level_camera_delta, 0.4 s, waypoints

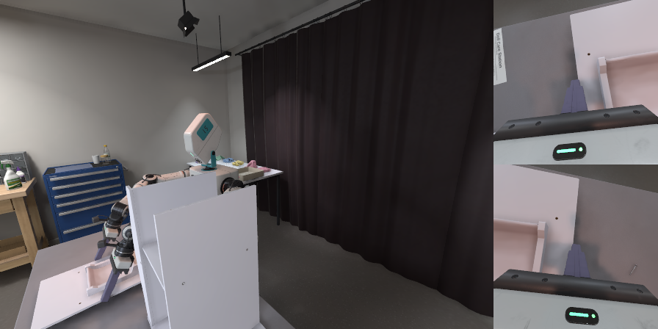R -765 651 901, -42 87 -25, -60 -6 79, 0. L -566 652 660, -35 87 -35, -64 5 77, 0. Base. Camera 703, -1 22 98, 100 3 0

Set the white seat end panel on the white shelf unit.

R520477483494495496500 L482476520504505505500 B500500500
